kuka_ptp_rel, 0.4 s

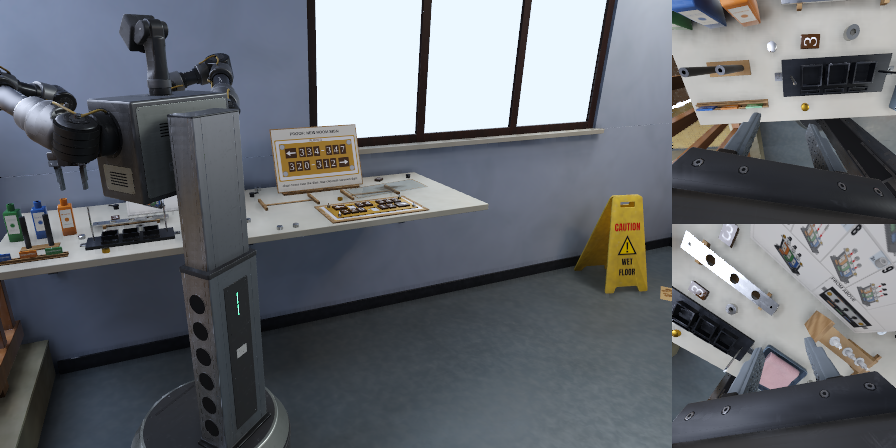R joints 124 47 -122 124 -72 15 -30, 437 -327 245, -1 1 -100, 23 -97 -1, 56. L joints 112 9 -108 110 -69 16 136, 455 65 229, -1 0 -100, -82 -58 1, 63. Torso joints 805. Base. Camera -1082 958 646, 47 -81 -34, -87 -50 -1

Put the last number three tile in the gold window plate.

R: PTP_REL {A1 0.16, A2 1.16, A3 -0.16, A4 -0.29, A5 -0.42, A6 -0.36, A7 0.60}
L: PTP_REL {A1 -8.73, A2 -11.60, A3 -4.68, A4 -17.83, A5 3.01, A6 -3.32, A7 2.59}
SET_torso({t1 -1.5})
